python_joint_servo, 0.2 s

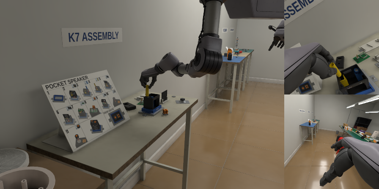R joints -10 55 103 5 -58 101, 500 -597 354, 49 1 -87, 38 -90 20, 96, tips 15 -12 123, 26 105 124, 5 106 125, -16 106 122, -40 102 103. L joints -26 12 106 -34 -47 76, 366 405 165, 29 6 -96, -65 -72 -24, 11, tips 15 -31 124, 21 -58 126, 5 -56 125, -12 -42 56, -28 -39 51. Torso joints 654. Base. Camera -911 817 491, 92 -28 -27, -29 -96 0
right.servo_j([-0.172, 0.965, 1.804, 0.088, -1.014, 1.759])
right.gripper.move(0.096)
right.move_thumb(0.015, -0.012, 0.123)
right.move_index(0.026, 0.105, 0.124)
right.move_middle(0.005, 0.106, 0.125)
right.move_ring(-0.016, 0.106, 0.122)
right.move_little(-0.040, 0.102, 0.103)
left.servo_j([-0.447, 0.217, 1.856, -0.597, -0.820, 1.325])
left.gripper.move(0.011)
left.move_thumb(0.015, -0.031, 0.124)
left.move_index(0.021, -0.058, 0.126)
left.move_middle(0.005, -0.056, 0.125)
left.move_ring(-0.012, -0.042, 0.056)
left.move_little(-0.028, -0.039, 0.051)
torso.move(0.654)
base.move(0.000, 0.000, 0.000)

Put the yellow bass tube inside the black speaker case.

left.servo_j([-0.439, 0.215, 1.816, -0.606, -0.793, 1.345])
left.gripper.move(0.000)
left.move_thumb(0.017, -0.043, 0.121)
left.move_index(0.020, -0.051, 0.124)
left.move_middle(0.005, -0.052, 0.123)
left.move_little(-0.027, -0.039, 0.051)
